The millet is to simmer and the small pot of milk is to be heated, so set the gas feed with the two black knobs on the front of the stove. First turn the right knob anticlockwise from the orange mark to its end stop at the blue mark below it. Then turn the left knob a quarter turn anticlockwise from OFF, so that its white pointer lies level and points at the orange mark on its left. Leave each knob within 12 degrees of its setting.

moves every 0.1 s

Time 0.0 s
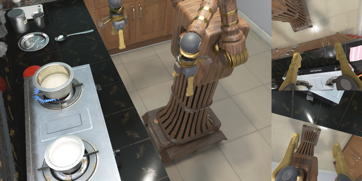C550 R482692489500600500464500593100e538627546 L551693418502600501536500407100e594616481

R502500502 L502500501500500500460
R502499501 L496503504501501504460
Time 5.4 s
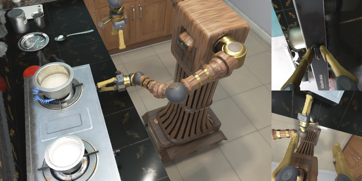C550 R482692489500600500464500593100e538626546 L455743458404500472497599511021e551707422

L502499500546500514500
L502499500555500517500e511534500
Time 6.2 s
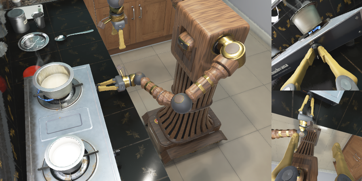C550 R482692489500600500464500593100e538626546 L455743458404500472473526592010e559723420

L502499500517500505500
L502499500510500503500
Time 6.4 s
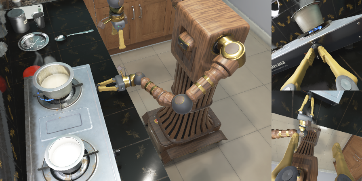C550 R482692489500600500464500593100e538626546 L455743458404500472472517594010e560725420

hold
hold
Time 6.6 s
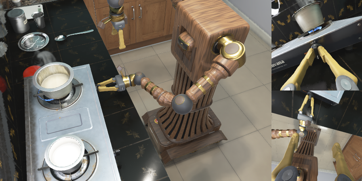C550 R482692489500600500464500593100e538626546 L455743458404500472472516595010e560725420

hold
hold
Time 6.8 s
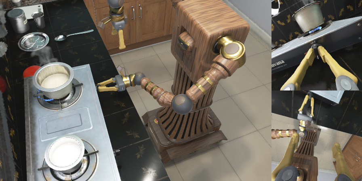C550 R482692489500600500464500593100e538626546 L455743458404500472472516595010e560725420

L507499502502500500535e500506504
L513499503
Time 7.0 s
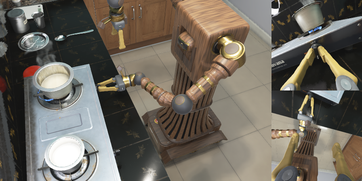C550 R482692489500600500464500593100e538626546 L455743458404500472472515595014e560725420

L522499503
L529498501
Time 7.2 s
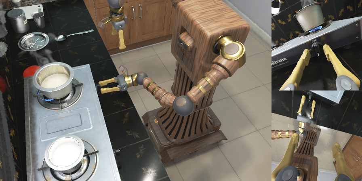C550 R482692489500600500464500593100e538626546 L459742459404501472472514595045e561727419

L532499489500500501500
L534499474501500501500
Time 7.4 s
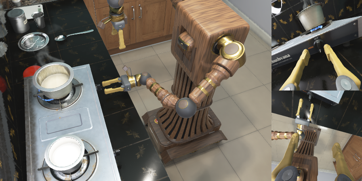C550 R482692489500600500464500593100e538626546 L464743457404500472472514595045e564727417

L532499456502500501500
L529499444503500501500
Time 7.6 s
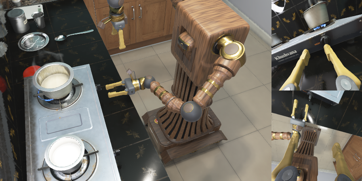C550 R482692489500600500464500593100e538626546 L468743450404501472472513595045e569726411

L526499436503499502500e540490463
L524498433503499502500e542489466
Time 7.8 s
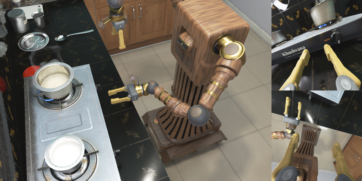C550 R482692489500600500464500593100e538626546 L471743443404500472472511595045e575724404

L524498431503500502500e543488469
L524499431503500501500e542485472
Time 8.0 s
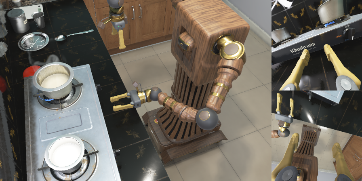C550 R482692489500600500464500593100e538627546 L475742429404500472472509595045e583722398

L524499430503500501500e541485476
L524499430503500501500e539485480
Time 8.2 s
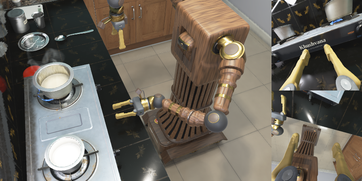C550 R482692489500600500464500593100e538627546 L479743418404500472472507596045e591720393

L524499430503500501500e537486484
L524499430503500501500e533487487
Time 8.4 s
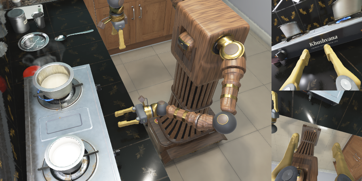C550 R482692489500600500464500593100e538626546 L482742407404500472472505596045e598717390

L524499431503500501500e530488490
L523499432503499501500e525491493
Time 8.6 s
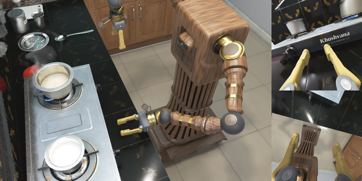C550 R482692489500600500464500593100e538627546 L485743396404500472472503596045e605714387

L521499434503499501500
L517499438503499501500
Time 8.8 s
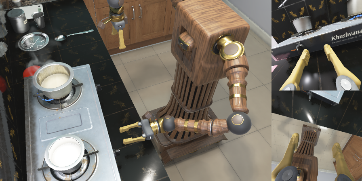C550 R482692489500600500464500593100e538627546 L488743385404500471471501596045e611712386

L509499444
L500499452
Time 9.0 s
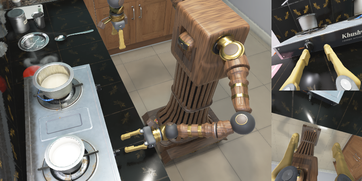C550 R482692489500600500464500593100e538627546 L489743378404500471471500596045e614710385

L491499464
L484499476
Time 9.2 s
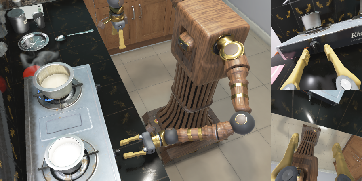C550 R482692489500600500464500593100e538626546 L488743370404500471471500596045e613710385

L483499486
L485498493500500500500
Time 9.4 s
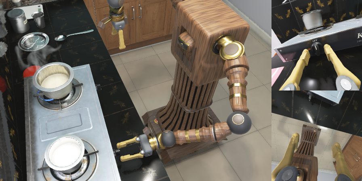C550 R482692489500600500464500593100e538626546 L484743368404500471471500596045e610711386

L490498497
hold
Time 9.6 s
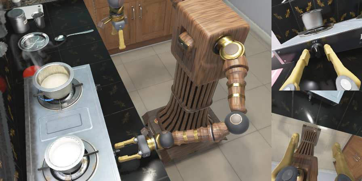C550 R482692489500600500464500593100e538626546 L483743367404500471471500596045e608711386

hold
hold
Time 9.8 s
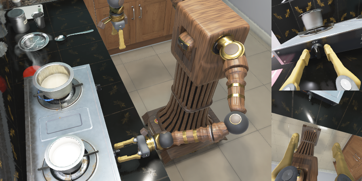C550 R482692489500600500464500593100e538626546 L482743367404500471471500596045e608711386

hold
L502499502501500500460
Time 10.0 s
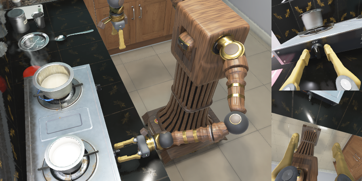C550 R482692489500600500464500593100e538627546 L482743367404500471471500596045e608711386

L502499503502500501460
L502499503507500502460
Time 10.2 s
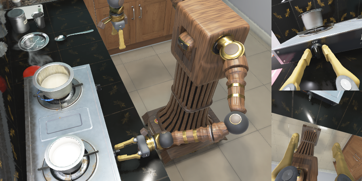C550 R482692489500600500464500593100e538627546 L482743367404500471471499596024e608711386

L502499502513500504466
L502499502525500508500
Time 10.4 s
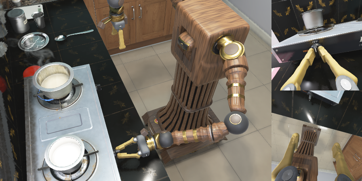C550 R482692489500600500464500593100e538627546 L482743368404500471471491595010e608712386

L502499501538500512500e490516506
L502499501552500517500
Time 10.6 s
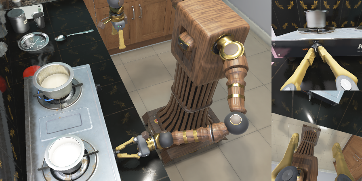C550 R482692489500600500464500593100e538627546 L482743368404500471473470591010e608712386

L502499501562500520500
L502499501567499521500
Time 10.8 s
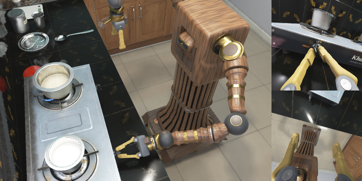C550 R482692489500600500464500593100e538626546 L482743368404500472476447581010e609715387

L502499501568499522500e492523509
L502499501563499520500
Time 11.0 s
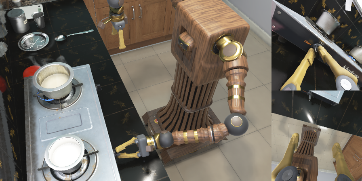C550 R482692489500600500464500593100e538626546 L482743368404500471485414549010e610717388

L502499501556500518500
L502499501543500514500
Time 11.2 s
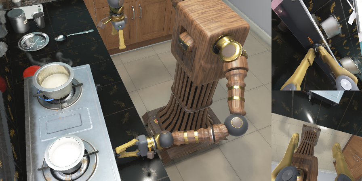C550 R482692489500600500464500593100e538627546 L482743368404500471494402521010e611719388

L502499501530500510500
L502499501519500506500
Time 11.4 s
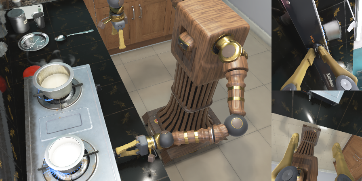C550 R482692489500600500464500593100e538627546 L482743368404500471499400505010e611721389

L502499501511500503500
hold
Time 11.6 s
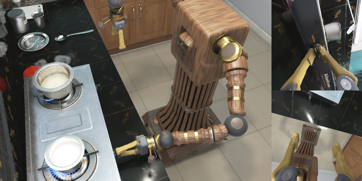C550 R482692489500600500464500593100e538627546 L482743368404500471500400500010e611721389

hold
hold
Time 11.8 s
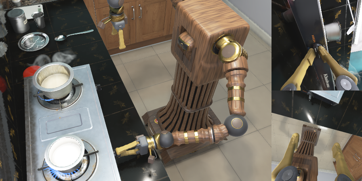C550 R482692489500600500464500593100e538627546 L482743368404500471500400499010e611721389

L504499502501500500535
L508499503
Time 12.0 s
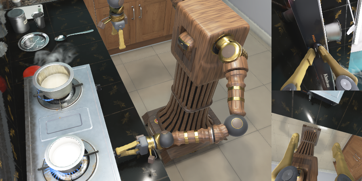C550 R482692489500600500464500593100e538627546 L483743368404500471500400498018e611721389

L515498505
L523497508
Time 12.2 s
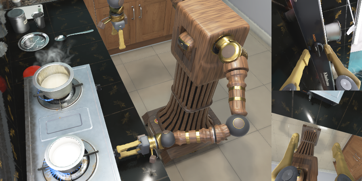C550 R482692489500600500464500593100e538627546 L485743368404501471500400498045e613721389

L532497511
L538498512e519496498
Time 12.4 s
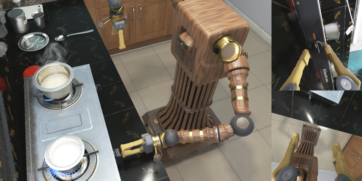C550 R482692489500600500464500593100e538627546 L490743370404501471500400498045e616719388

L538498512e520496499
L535499511
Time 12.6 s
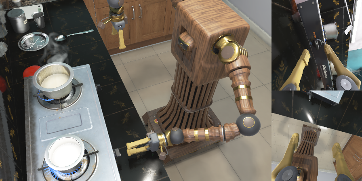C550 R482692489500600500464500593100e538627546 L496743372404501471500400498045e622717387

L526499509
L518499506
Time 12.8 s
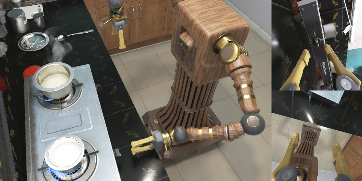C550 R482692489500600500464500593100e538626546 L500743373404501471500400498045e626715387

hold
L506499502
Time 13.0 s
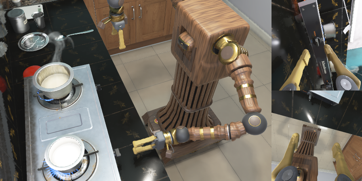C550 R482692489500600500464500593100e538626546 L501743373404500471500400498045e627714387

hold
hold
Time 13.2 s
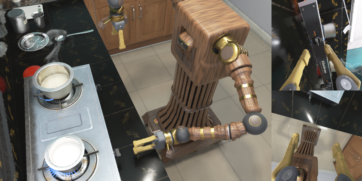C550 R482692489500600500464500593100e538626546 L501743374404500471500400498045e627714387

L502499500
hold
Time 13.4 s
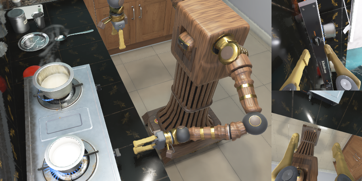C550 R482692489500600500464500593100e538626546 L501743374404500471500400498045e627714387

hold
hold
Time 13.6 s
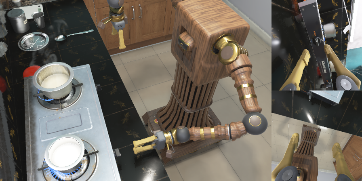C550 R482692489500600500464500593100e538626546 L501743373404500471500400498045e627714387

hold
hold
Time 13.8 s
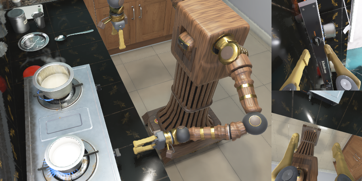C550 R482692489500600500464500593100e538626546 L501743373404500471500400498045e627714387

hold
hold
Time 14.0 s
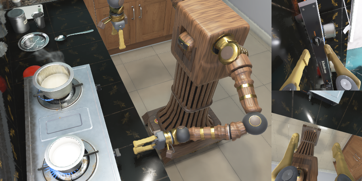C550 R482692489500600500464500593100e538626546 L501743373404500471500400498045e627714387

hold
hold
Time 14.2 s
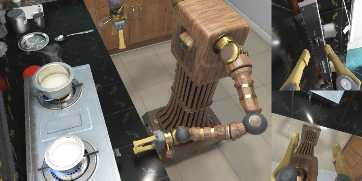C550 R482692489500600500464500593100e538626546 L501743373404500471500400498045e627714387

hold
hold
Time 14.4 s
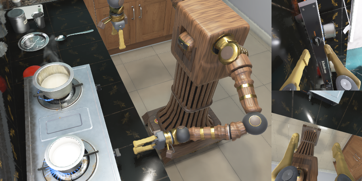C550 R482692489500600500464500593100e538626546 L501743373404500471500400498045e627714387

hold
hold
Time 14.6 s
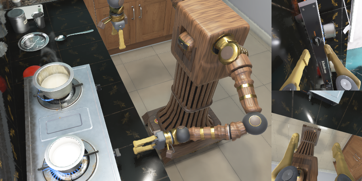C550 R482692489500600500464500593100e538626546 L501743373404500471500400498045e627714387

done
